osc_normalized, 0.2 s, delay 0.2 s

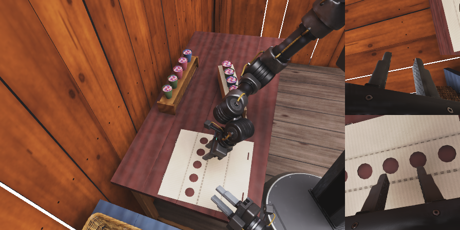R 535 -187 74, 46 -27 -85, -51 -86 0, 46. L 568 23 162, 49 -87 2, 41 21 -89, 35. Base. Camera 684 295 899, -5 -66 -75, -97 22 -12

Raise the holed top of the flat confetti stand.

[0.000, 0.000, 0.000, 0.000, 0.000, 0.000, 0.17, 0.001, -0.004, -0.057, -0.015, 0.014, 0.000, 0.36, 0.000, 0.000, 0.000]
